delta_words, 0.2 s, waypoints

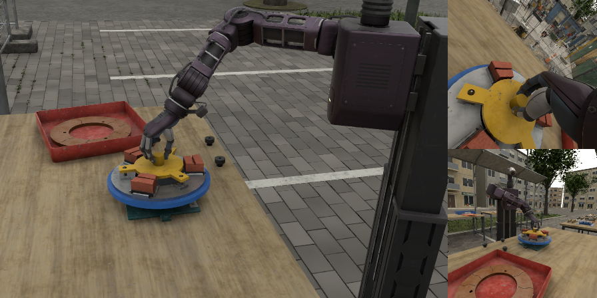R -142 529 1075, 2 100 0, -90 1 -43, 21, tips 12 23 104, 20 56 105, 5 57 106, -9 36 47, -18 35 43. Base. Camera 651, 2 42 91, 100 -4 0

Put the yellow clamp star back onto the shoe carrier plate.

R down 4 tipaway 0 close 15t502517495i498492497m500491497r500499500l500500500 B500500500
